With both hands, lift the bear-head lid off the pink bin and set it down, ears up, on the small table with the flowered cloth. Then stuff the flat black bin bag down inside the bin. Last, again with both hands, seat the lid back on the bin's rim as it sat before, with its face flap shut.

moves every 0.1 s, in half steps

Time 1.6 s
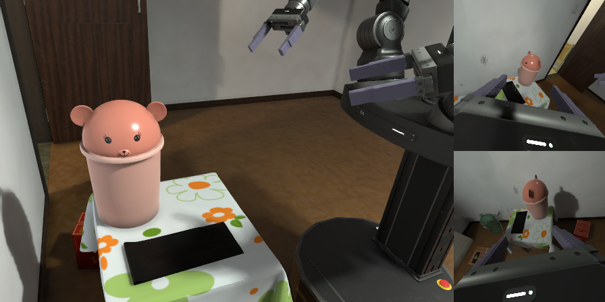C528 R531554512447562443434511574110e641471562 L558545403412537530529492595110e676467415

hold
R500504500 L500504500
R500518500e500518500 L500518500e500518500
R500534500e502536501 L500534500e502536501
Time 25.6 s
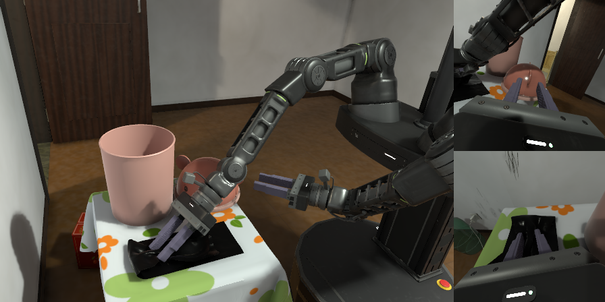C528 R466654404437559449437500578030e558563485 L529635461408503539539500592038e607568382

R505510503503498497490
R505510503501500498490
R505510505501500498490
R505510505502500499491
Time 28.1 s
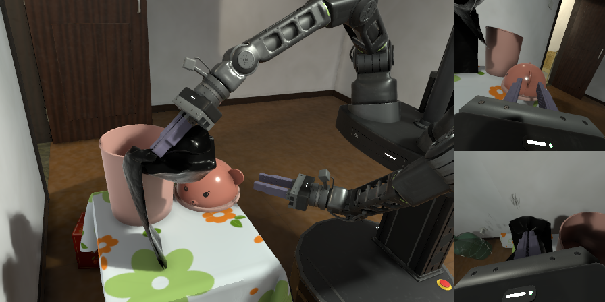C528 R467590412437564457444501583003e579515480 L529635461408503539539500592038e607568382

R499396518501506498500e530476496
R500396516501506498500e525480498
R500394516502506499500
R500396516503506497500
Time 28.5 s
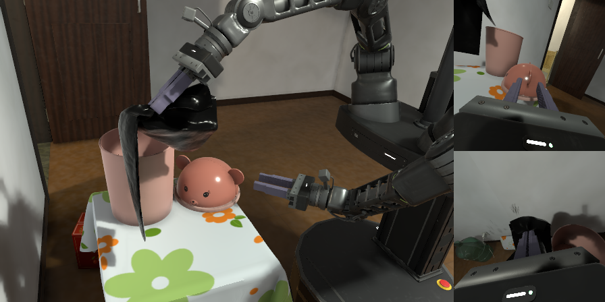C528 R466564416436566461449501586003e585510481 L529635461408503539539500592038e607568382

R502398517503506497500
R499396518502506499500
R499398520501506498500e490508499
R498406524501506498500e486520492
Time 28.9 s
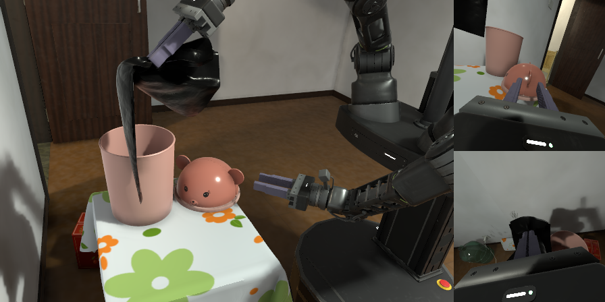C528 R466541420436568465453501588003e585509482 L529635461408503539539500592038e607568382

R501424529e486510498
R501442542502502499500e491496510
R499460558501504498500e500482516
R499478568501504498500e511474520
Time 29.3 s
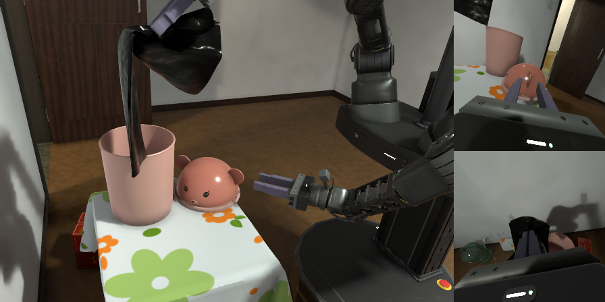C528 R466530428436569467455500589003e584508483 L529635461408503539539500592038e607568382

R499488574e517470521
R498492576501502498500
R498494576501504498500
R499494574
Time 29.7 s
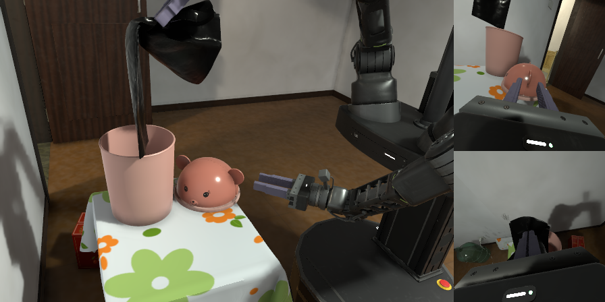C528 R465529445436570469456501590003e588501488 L529635461408503539539500592038e607568382

R501496566502504499500
R502496556
R500496539
R501496527
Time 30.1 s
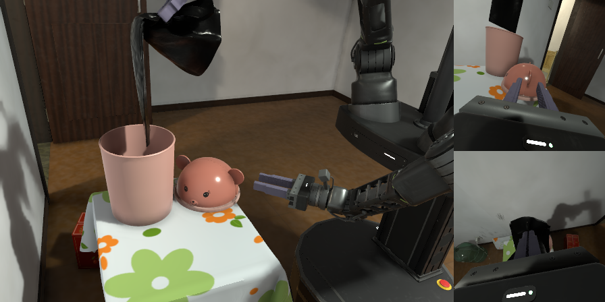C528 R465528457436571470458500591003e590497493 L529635461408503539539500592038e607568382

R503498513
R503498505
R501498502500502500500
hold
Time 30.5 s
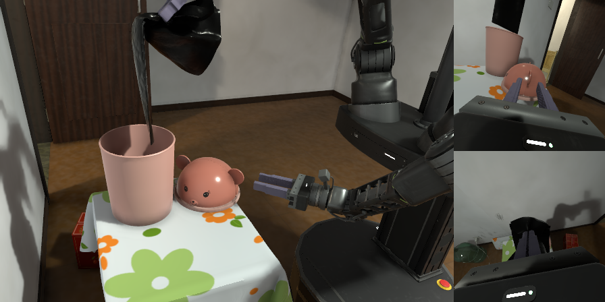C528 R465528458436571471459500591003e590496493 L529635461408504539539500592038e607568382

hold
hold
R502508501
R502522501
R502538501
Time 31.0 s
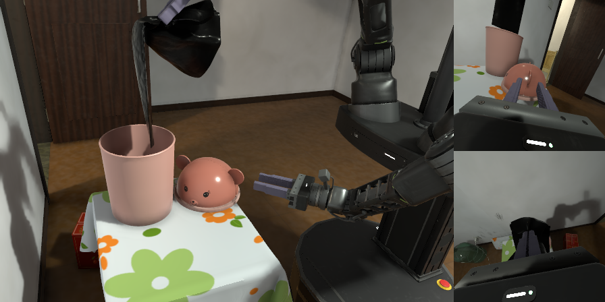C528 R465530458436571471459500591003e591496493 L529635461408504539539500592038e607568382

R502554501
R496568499
R491578496
R479584492
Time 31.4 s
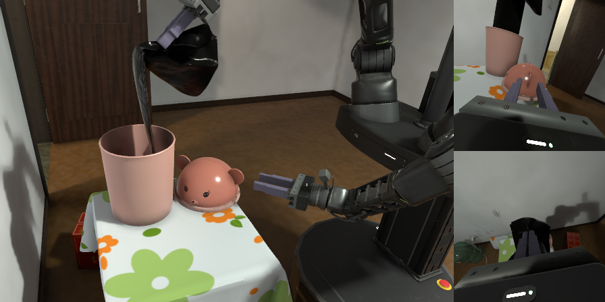C528 R463545458436571471459500591003e591497491 L529635461408504539539500592038e607568382

R471582486
R461580483499500502500e458538480
R456580480e451548481
R452580479498500501500e446554486
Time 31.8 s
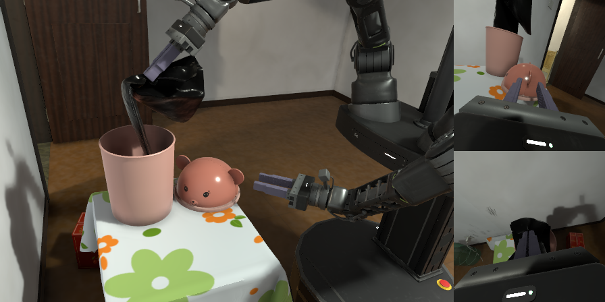C528 R455564453435571471459500591003e582506488 L529635461408504539539500592038e607568382

R452580479497500503500e445560488
R454582479
R458584480
R465584484500498500500
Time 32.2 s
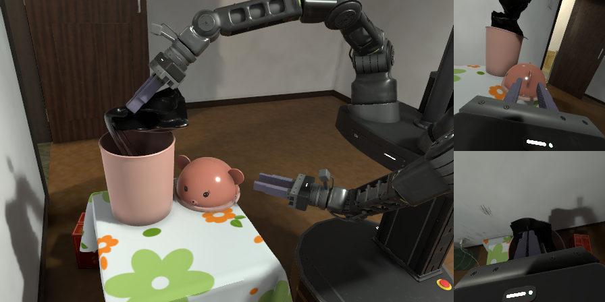C528 R444583449435570471459500591003e570519485 L529635461408504539539500592038e607568382

R474588487501498496500
R480588490501500496500
R485588494501500496500
R489584495501500496500
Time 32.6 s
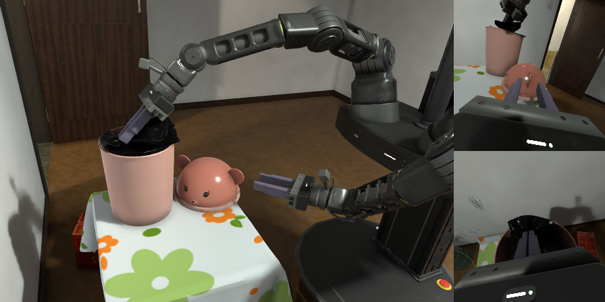C528 R439603447437572471458500591003e562534485 L529635461408504539539500592038e607568382

R489576495
R491564496501500498500
R495552497
R497536497
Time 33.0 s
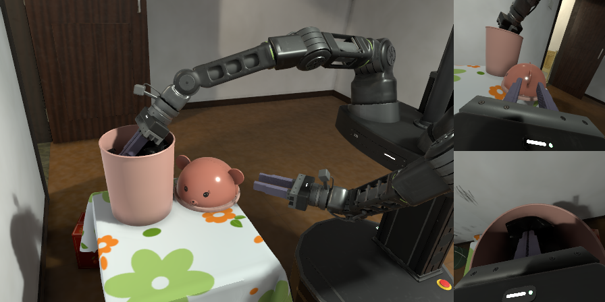C528 R437618445439574472459500591003e558547487 L529635461408504539539500592038e607568382

R498522499
R500508500
R502500501
hold
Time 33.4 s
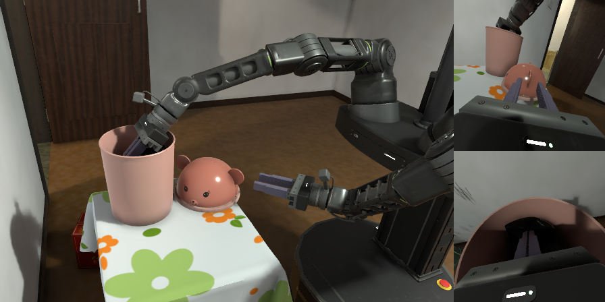C528 R436622445439574472458500591003e557550488 L529635461408504539539500592038e607568382

hold
hold
hold
hold
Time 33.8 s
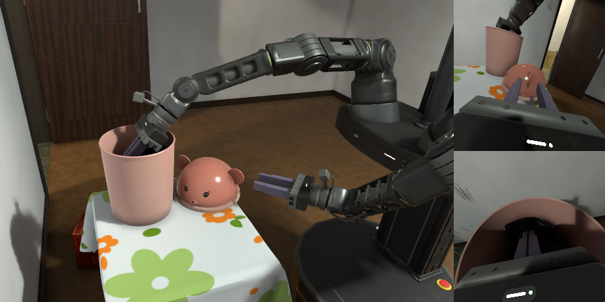C528 R436621445439574472458500591003e557550488 L529635461408504539539500592038e607568382

hold
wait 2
R502498501500500500538
hold
hold
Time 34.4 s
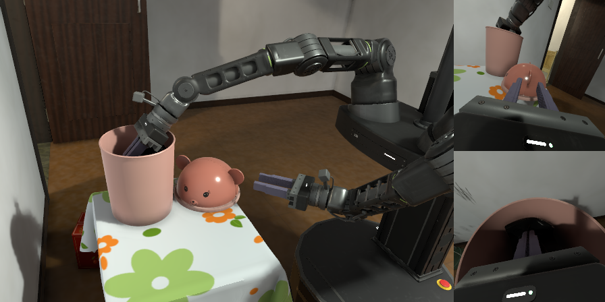C528 R436621445439574472458500591009e557550488 L529635461408504539539500592038e607568382

hold
hold
hold
hold
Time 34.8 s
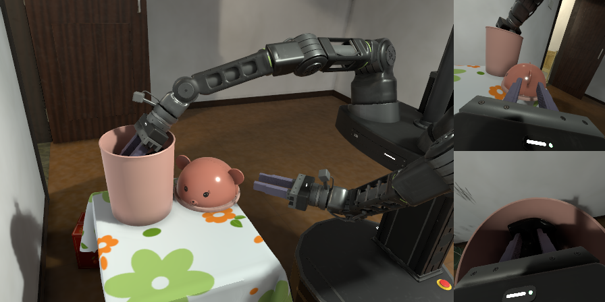C528 R436621445439574472458500591040e557550488 L529635461408504539539500592038e607568382

hold
hold
hold
hold
